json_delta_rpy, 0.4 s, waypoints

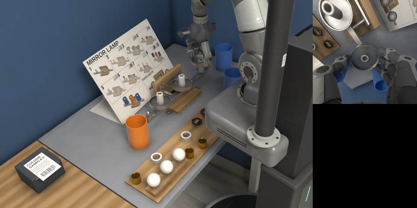R 478 -173 143, 1 -1 -100, 90 -44 2, 82, tips 0 -54 176, 30 42 177, 0 52 178, -30 43 178. Base. Camera -428 796 948, 62 -48 -62, -66 -74 -9

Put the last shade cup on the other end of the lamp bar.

{"arm": {"position": {"x": 0.4, "y": 0.3, "z": -34.6}, "rotation": {"roll": 0.0, "pitch": -0.1, "yaw": 0.0}, "grip": 0.44, "thumb": {"thumb_x": 0.0, "thumb_y": 13.1, "thumb_z": -1.0}, "index": {"index_x": 0.0, "index_y": -3.1, "index_z": -0.5}, "middle": {"middle_x": 0.0, "middle_y": -13.0, "middle_z": -1.0}, "ring": {"ring_x": 0.0, "ring_y": -6.6, "ring_z": -1.0}}, "base": {"forward": 0.1, "left": 0.0, "turn_left": 0.0}}
